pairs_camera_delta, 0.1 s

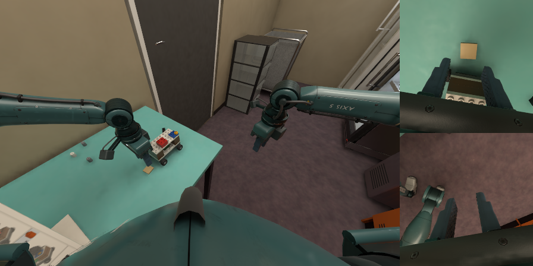R 222 47 495, 1 70 71, 80 -43 42, 30. L -207 95 492, 1 70 71, -80 -43 43, 47. Base. Head -3 46. Camera 500, 0 -70 -72

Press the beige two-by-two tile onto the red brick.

R: position x=+0 y=+0 z=+0 | L: position x=-1 y=+10 z=+9 rotation rx=+0.0 ry=-6.3 rz=-6.4
